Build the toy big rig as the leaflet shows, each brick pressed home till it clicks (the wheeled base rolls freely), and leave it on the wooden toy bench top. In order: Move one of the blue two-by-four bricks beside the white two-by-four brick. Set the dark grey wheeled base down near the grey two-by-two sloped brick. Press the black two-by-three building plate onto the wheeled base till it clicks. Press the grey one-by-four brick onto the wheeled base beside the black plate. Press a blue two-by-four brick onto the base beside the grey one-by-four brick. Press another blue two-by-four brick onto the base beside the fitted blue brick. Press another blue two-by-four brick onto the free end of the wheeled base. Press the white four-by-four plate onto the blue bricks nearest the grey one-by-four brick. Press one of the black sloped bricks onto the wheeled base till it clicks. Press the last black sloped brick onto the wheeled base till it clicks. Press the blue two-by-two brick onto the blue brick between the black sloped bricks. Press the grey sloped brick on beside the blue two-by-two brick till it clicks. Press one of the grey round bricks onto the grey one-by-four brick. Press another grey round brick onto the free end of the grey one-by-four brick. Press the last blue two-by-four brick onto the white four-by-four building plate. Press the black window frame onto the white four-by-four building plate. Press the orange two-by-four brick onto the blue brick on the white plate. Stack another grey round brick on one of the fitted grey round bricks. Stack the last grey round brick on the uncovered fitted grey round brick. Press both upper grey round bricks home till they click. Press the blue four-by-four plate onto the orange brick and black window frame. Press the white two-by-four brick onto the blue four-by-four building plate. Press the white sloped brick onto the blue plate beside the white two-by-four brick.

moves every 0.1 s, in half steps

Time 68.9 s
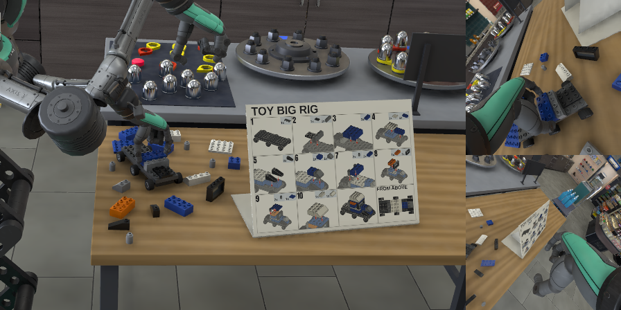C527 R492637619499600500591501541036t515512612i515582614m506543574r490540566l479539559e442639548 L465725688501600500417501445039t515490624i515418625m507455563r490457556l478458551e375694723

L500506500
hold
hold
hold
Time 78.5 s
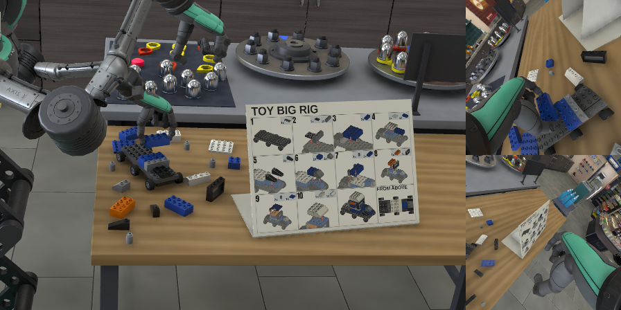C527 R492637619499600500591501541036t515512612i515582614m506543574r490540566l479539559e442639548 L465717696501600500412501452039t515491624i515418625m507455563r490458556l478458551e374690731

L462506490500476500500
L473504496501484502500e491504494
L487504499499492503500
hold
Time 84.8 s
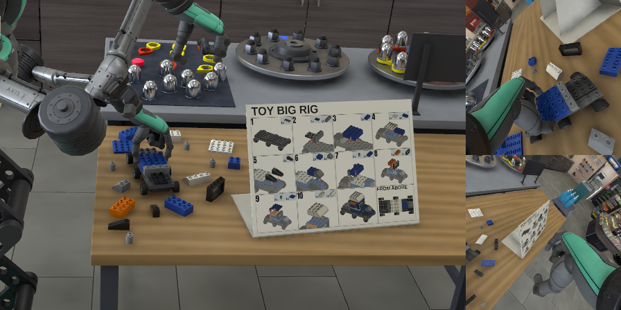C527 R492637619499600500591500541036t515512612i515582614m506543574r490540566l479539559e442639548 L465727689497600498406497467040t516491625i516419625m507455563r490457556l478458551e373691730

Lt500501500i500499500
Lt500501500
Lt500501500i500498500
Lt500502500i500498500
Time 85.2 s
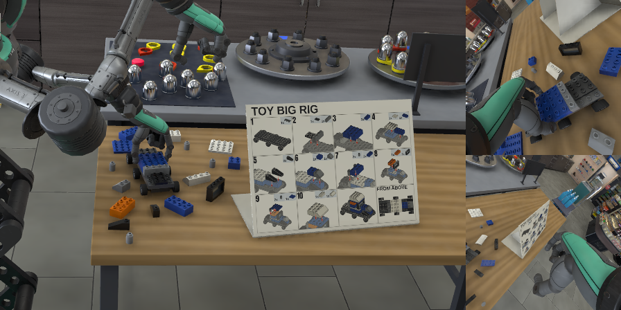C527 R492637620499600500591501541036t515512612i515582614m506543574r490540566l479539559e442639548 L465728689497600498406497467043t515494625i516417625m507455563r490457556l478458551e373691730

Lt500505500i500493500m500500502r500501501l500501501
Lm500501505r500500503
Lt500502500m500502507r500501504l501502505
Lt500499500m500501508r500503504l501501504
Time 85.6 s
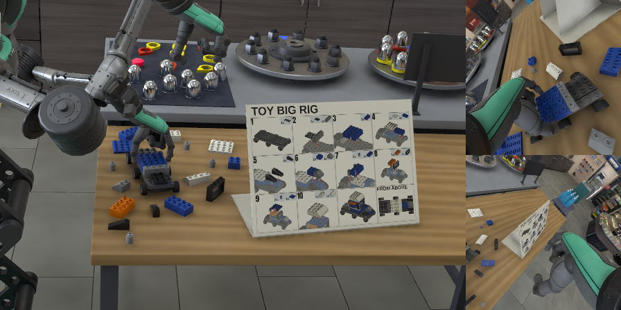C527 R492637620499600500591501541036t515512612i515582614m506543574r490540566l479539559e442639548 L465728689497600498406496467050t516498625i515410625m507456567r490457558l478460552e373691730

Lr500502506l500500505
Lm500500504l500501504
Lr500500504l501501504
hold
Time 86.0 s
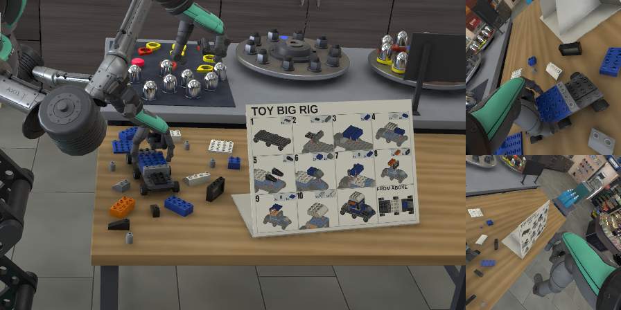C527 R492637620499600500591501541036t515512612i515582614m506543574r490540566l479539559e442639548 L465727689497600498406496467049t515497625i515410625m507457574r490460565l479461559e373691730

Lr500500502
L499496498
L499480498
L501462494500498500500t500498500i500503500
L514458471502488499500t500493500i500509500
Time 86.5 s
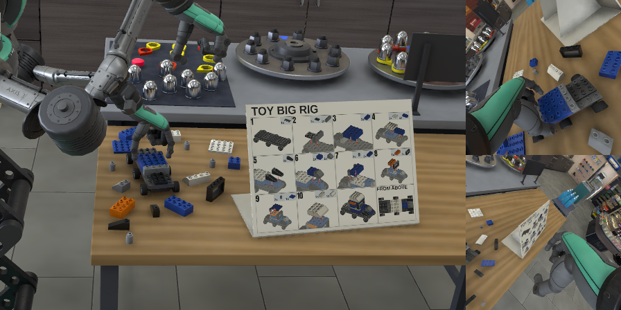C527 R492637620499600500591501541036t515512612i515582614m506543574r490540566l479539559e442639548 L465724688497600498406496466048t515497625i515410625m507457574r490460566l479461560e374691730

L530464441502474499500t500489500i500512500
L543478416502466499500t500489500i500511500
L546490404503462498500t500491500i500505500
L547500401503462498500t500498500i500503500e577502388
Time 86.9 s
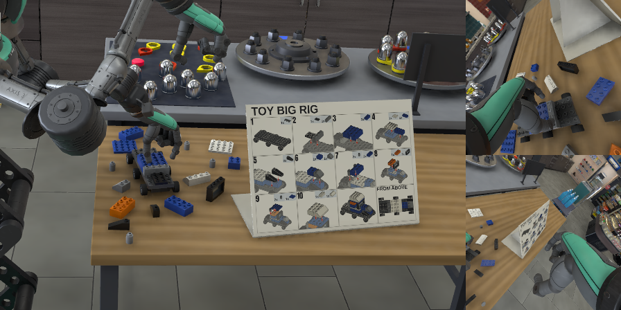C527 R492637619499600500591501541036t515512612i515582614m506543574r490540566l479539559e442639548 L473719673498600498416498446030t515485625i515423625m507457574r490460566l479461560e388695711

L545506402503462498500t500498500e573490389
L544512408503462498500t500500499i500503500e562482391
L539518414501466497500t500492499i500510499m500500499r500500498l500500499e558472406
L530518434501474497500t500498500i500502500m500500501r500500499l500499500e548468439
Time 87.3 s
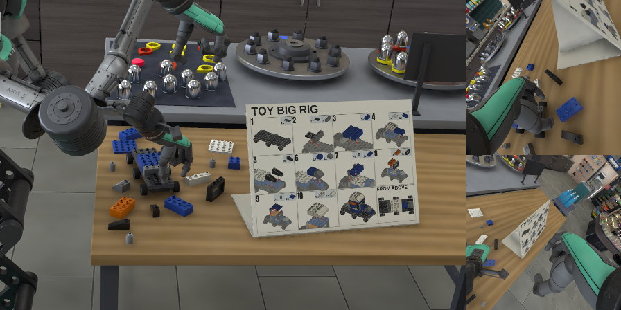C527 R492637619499600500591501541036t515512612i515582614m506543574r490540566l479539559e442639548 L482722653499600500433499426026t515482624i515427625m507457574r490460566l479461559e402691690

L519516461501482497500i500498500r500500501l500500501e537472468
L508510483500490500500r500500501l500500501e520486487
L502504496t500502500
Lt500501500
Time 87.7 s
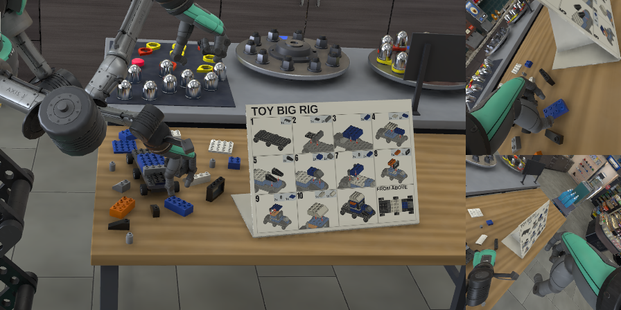C527 R492637619499600500591501541036t515512612i515582614m506543574r490540566l479539559e442639548 L485724648500600500440500420026t515482624i515425625m507457575r490460566l479461560e407688685

hold
L500502500
L502512499e503498508
L502526499e507494514
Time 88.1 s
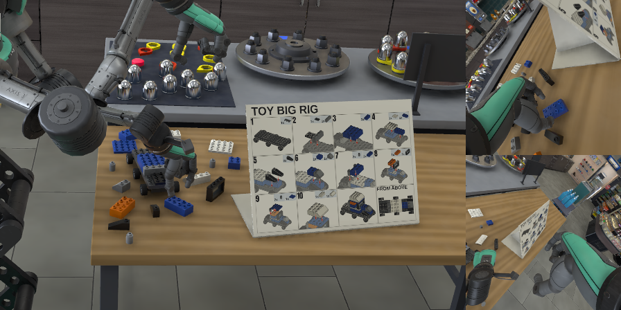C527 R492637619499600500591500541036t515512612i515582614m506543574r490540566l479539559e442639548 L485725648500600500440500420027t515482624i515425625m507457575r490460566l479461560e408688685

L500536500499500498500e509494518
L500542500e508494516
L500536500e508496512
L500524500e506496508
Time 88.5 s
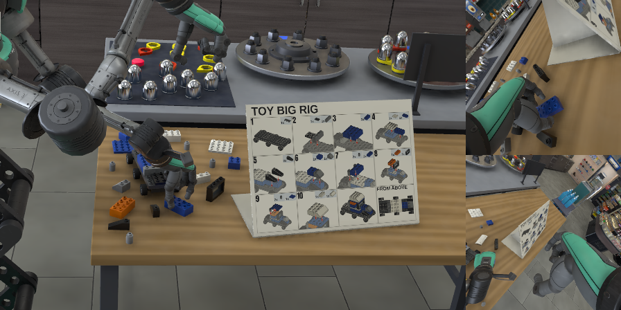C527 R492637620499600500591501541036t515512612i515582614m506543574r490540566l479539559e442639548 L485733648501600500440500420027t515482624i515425625m507457575r490460566l479461560e409686688

L498512501
hold
hold
Lt500497500i500502500
Lt500494500i500504500
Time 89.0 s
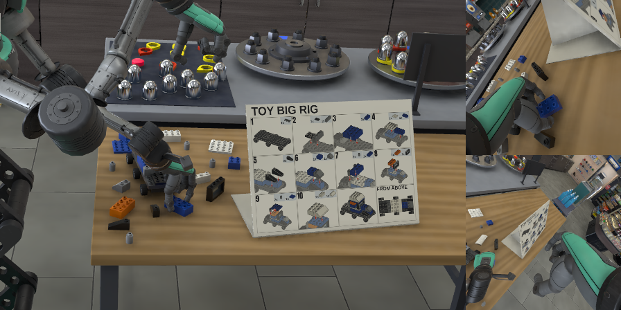C527 R492637620499600500591500541036t515512612i515582614m506543574r490540566l479539559e442639548 L485734648500600500440500420026t515482624i515425625m507457575r490460566l479461560e410686689

Li500504500
Lt500495500i500504500
Lt500496500i500504500
Lt500496500i500504500
Lt500496500i500504500
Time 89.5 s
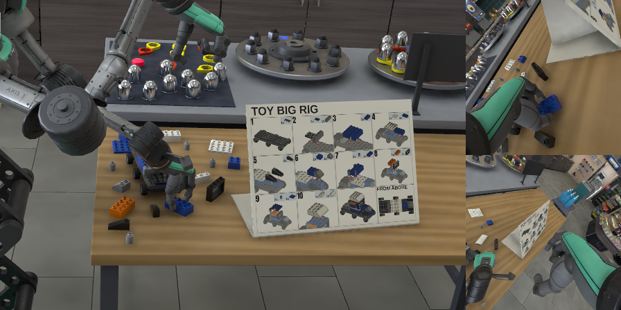C527 R492637619499600500591501541036t515512612i515582614m506543574r490540566l479539559e442639548 L485734648500600500440500420016t515475625i515431626m507457575r490460566l479461560e410686689

Lt500497499i500503499m500500499l500500499
Lt501491498i501510498m500500497r500500498l500500498
Lt501484496i502516496r500500497l501500497
Lt501483495i502516495m500500497r500500497
Lt501482495i502517495m500500497r500500497l501499497
Lm500500497r500500497
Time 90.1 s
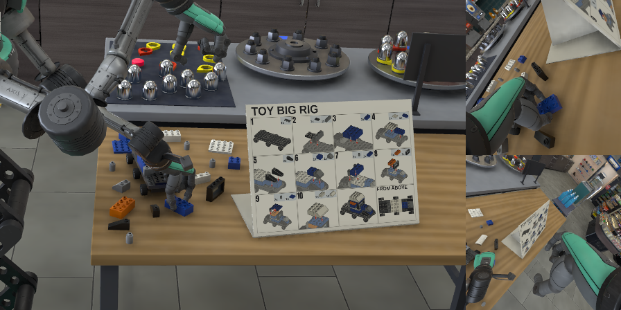C527 R492637619499600500591501541036t515512612i515582614m506543574r490540566l479539559e442639548 L485734648500600500440500420014t515473624i516432625m507457571r490460563l479461557e410686689

Lm500500497r500500497l501500498
Lm500500497r500500497l500500498
L500496500
L499482503500504500500m500500497r500499497l500500498
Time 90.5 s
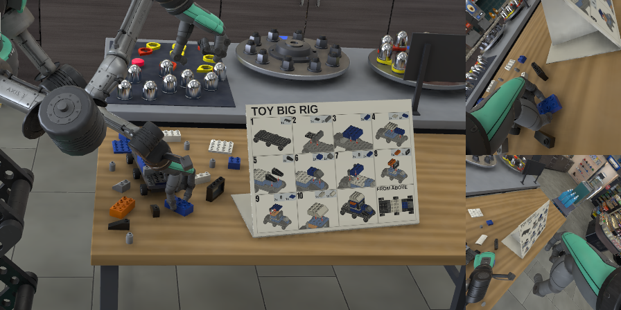C527 R492637619499600500591501541036t515512612i515582614m506543574r490540566l479539559e442639548 L485734648500600500440500420014t515473624i515432625m507457567r490460559l479460554e410686689

L496464508500508500500
L488440522500514500500m500500497l500499498
L483422536500518500500
L476418554500522500500m500499498r499499499
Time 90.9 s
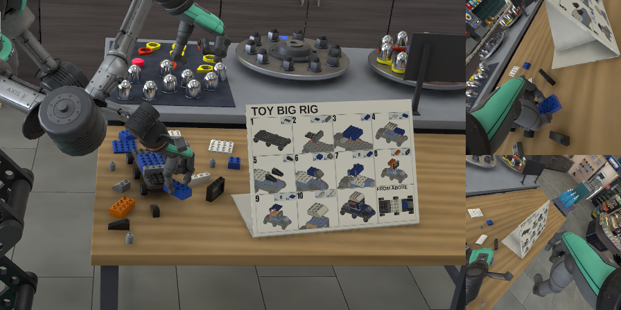C527 R492637619499600500591501541036t515512612i515582614m506543574r490540566l479539559e442639548 L483723652501600499433500426014t515473624i515432625m507457564r490459557l478459552e409687697

L468424567499524503500e485496589
L461438582499526503500m500498499l500499499e475494599
L458452588501526502500r500499499e461492603
L455470595500524500500e445490604
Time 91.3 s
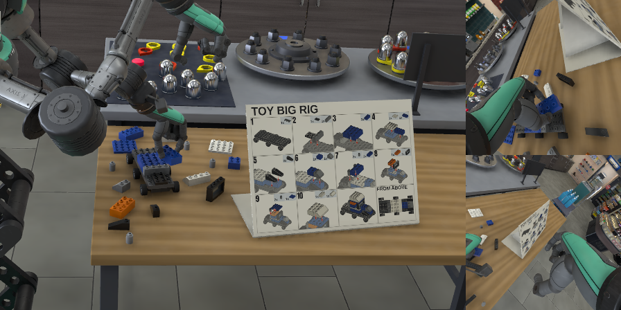C527 R492637620499600500591501541036t515512612i515582614m506543574r490540566l479539559e442639548 L476709668501600499420500440015t515473624i515432625m507455563r490458557l478458551e403686716

L455484598498524501500e432482608
L454502600499524503500
L455514598501524502500
L458530588500524500500
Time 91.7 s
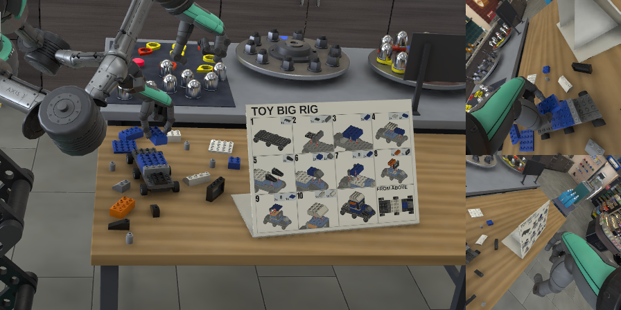C527 R492637620499600500591501541036t515512612i515582614m506543574r490540566l479539559e442639548 L466708688500600499411500455015t515473624i515432625m507455563r490458556l478458551e387680738

L464542575500522500500
L474544551498516501500
L484536530498510501500
L494520513500506500500
